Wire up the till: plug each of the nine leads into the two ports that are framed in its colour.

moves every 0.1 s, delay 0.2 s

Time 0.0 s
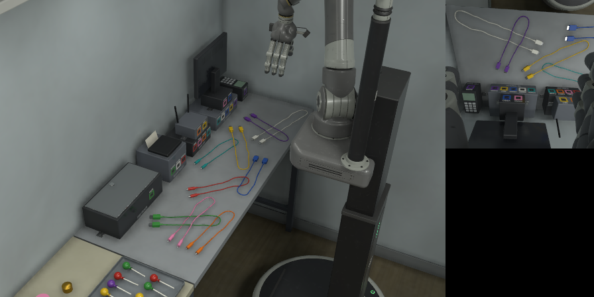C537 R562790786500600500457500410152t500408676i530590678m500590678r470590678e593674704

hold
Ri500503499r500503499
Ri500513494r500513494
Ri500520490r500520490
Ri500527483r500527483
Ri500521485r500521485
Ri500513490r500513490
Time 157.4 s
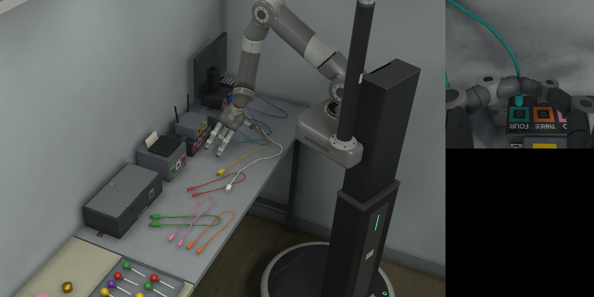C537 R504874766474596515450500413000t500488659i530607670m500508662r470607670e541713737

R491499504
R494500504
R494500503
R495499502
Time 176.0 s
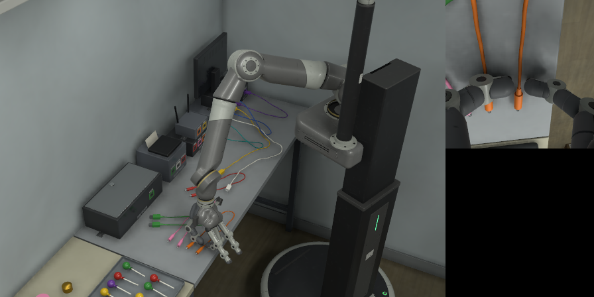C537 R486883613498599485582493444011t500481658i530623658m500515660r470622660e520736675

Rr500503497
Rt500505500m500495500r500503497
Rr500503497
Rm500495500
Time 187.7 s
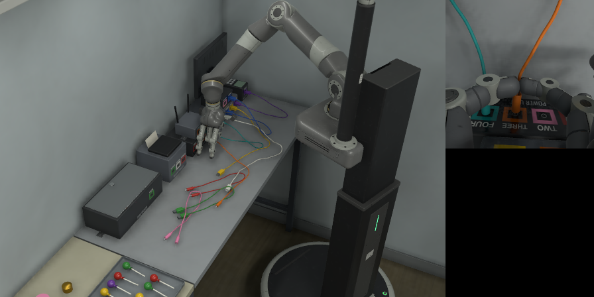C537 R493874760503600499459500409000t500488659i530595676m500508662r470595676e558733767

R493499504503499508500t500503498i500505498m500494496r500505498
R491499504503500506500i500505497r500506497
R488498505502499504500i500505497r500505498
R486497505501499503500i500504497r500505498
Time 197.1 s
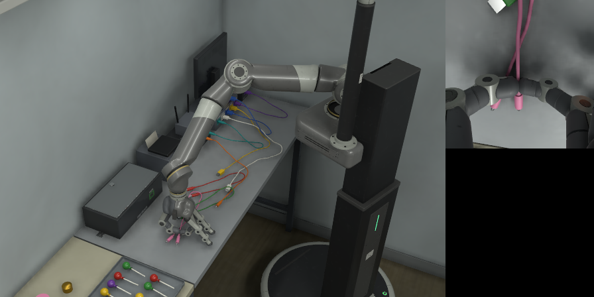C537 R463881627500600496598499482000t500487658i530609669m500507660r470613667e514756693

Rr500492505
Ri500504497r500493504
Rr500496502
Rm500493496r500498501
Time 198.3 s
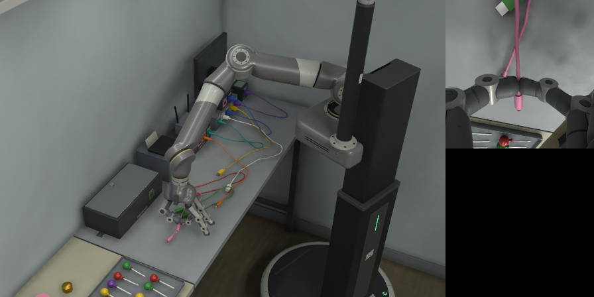C537 R464868629497599486598501480000t500487658i530608670m500507661r470604672e516746706

R505450517489503502500i500502499r500494504e523480549
R505450517491503502500t500505497i500501499m500492495r500494503
R504451519493503501500r500495503
R504451519494503501500i500499501r500496502
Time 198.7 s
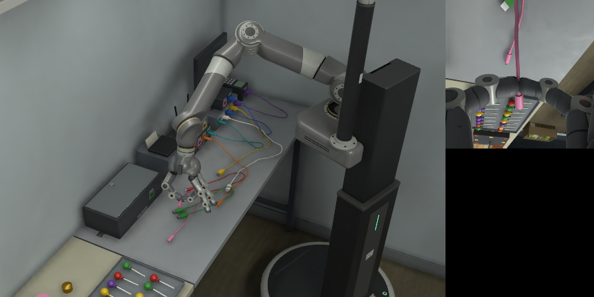C537 R466846636491595469597501475000t500487658i530609670m500507661r470601673e525735727

R504451519495503501500i500496503
R504451519495502501500
R504451518495502500500i500499500r500499500
R504451518496503500500i500502499r500499500e526486522
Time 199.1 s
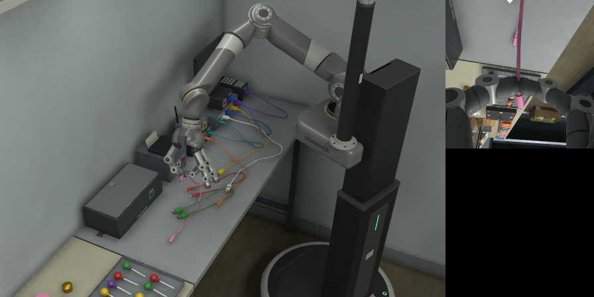C537 R468824644487591461595501470000t500487658i530608670m500507660r470596676e537724741

R503450518496503501500
R503450517496503501500
R503450516497503501500
R503450514498502500500
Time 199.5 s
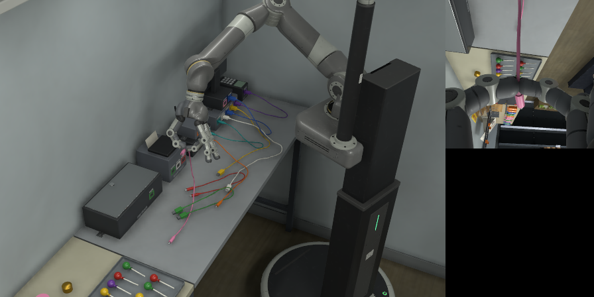C537 R470802652483588456594501466000t500487658i530605672m500507660r470595676e549717750

R503449512498502500500
R502449511498502500500
R501449511499502500500e515487501
R501449511499502500500
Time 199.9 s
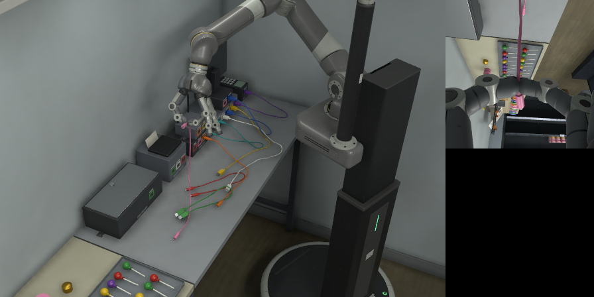C537 R471780658480586453593501462000t500487658i530606672m500507660r470595676e560709754

R501449511499502500500
R502448510499502500500
R502449510500502500500
R502455509500502500500
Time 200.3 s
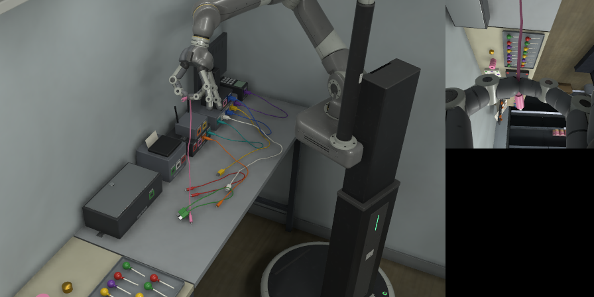C537 R472758663479585453591500459000t500487658i530606672m500507660r470595676e567703754

R501462508499501500500
R501473506499501500500
R500483504
R500492501
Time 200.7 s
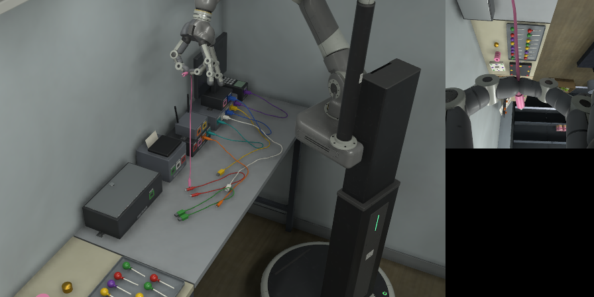C537 R473737667477585453590500457000t500487658i530606672m500507660r470595676e572696751

hold
hold
hold
hold
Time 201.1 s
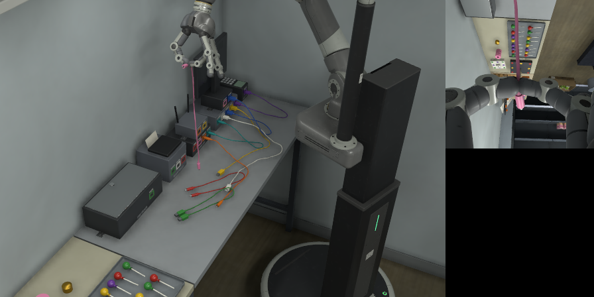C537 R473733668477585452590500456000t500487658i530606672m500507660r470595676e573695750

hold
hold
hold
hold
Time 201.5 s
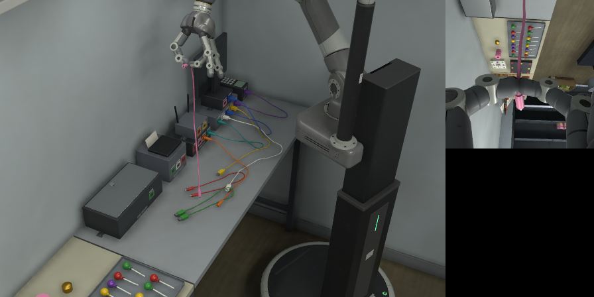C537 R473733668477585452590500456000t500487658i530606672m500507660r470595676e573695750

hold
hold
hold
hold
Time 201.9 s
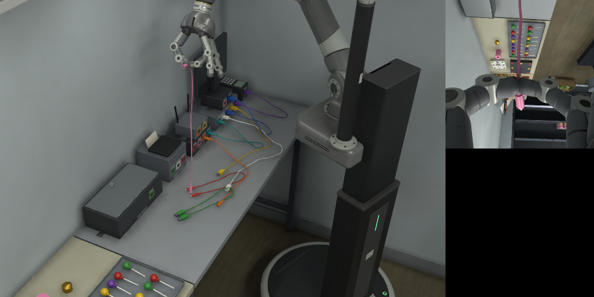C537 R473733668477585452590500456000t500487658i530606672m500507660r470595676e573695750

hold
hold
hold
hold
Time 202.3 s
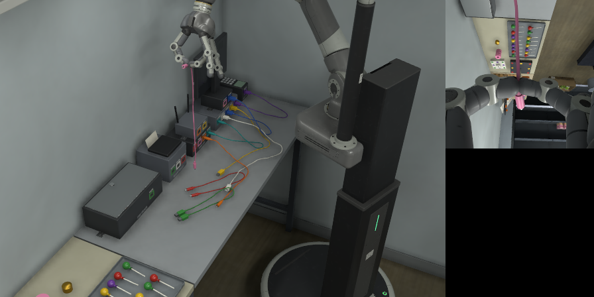C537 R473733668477585452590500456000t500487658i530606672m500507660r470595676e573695750

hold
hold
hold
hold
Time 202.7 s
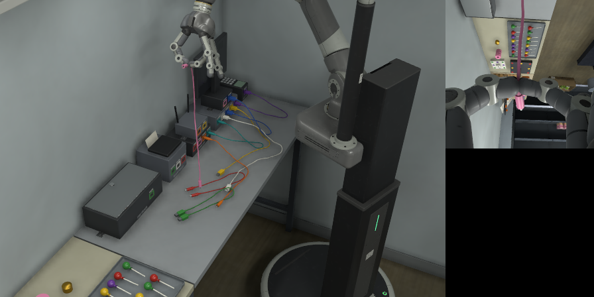C537 R473733668477585452590500456000t500487658i530606672m500507660r470595676e573695750

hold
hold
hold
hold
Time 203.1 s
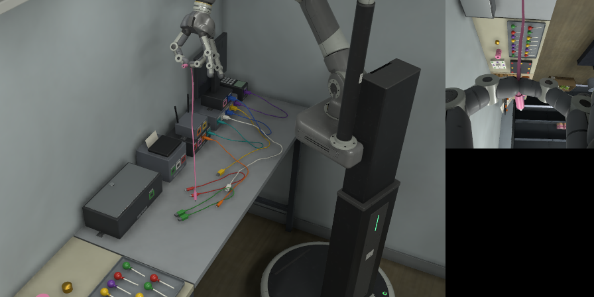C537 R473733668477585452590500456000t500487658i530606672m500507660r470595676e573695750

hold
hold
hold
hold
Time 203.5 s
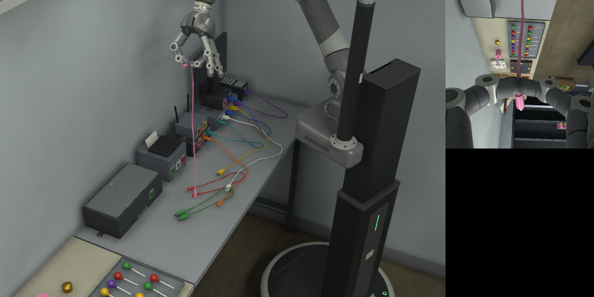C537 R473733668477585452590500456000t500487658i530606672m500507660r470595676e573695750

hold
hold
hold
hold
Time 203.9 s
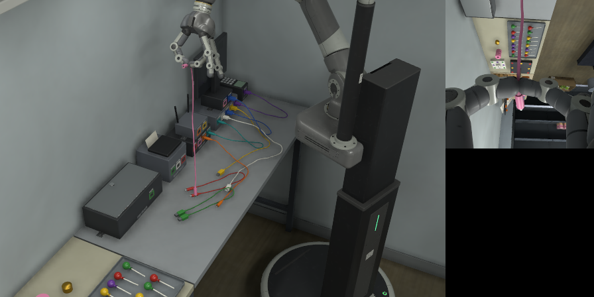C537 R473733668477585452590500456000t500487658i530606672m500507660r470595676e573695750

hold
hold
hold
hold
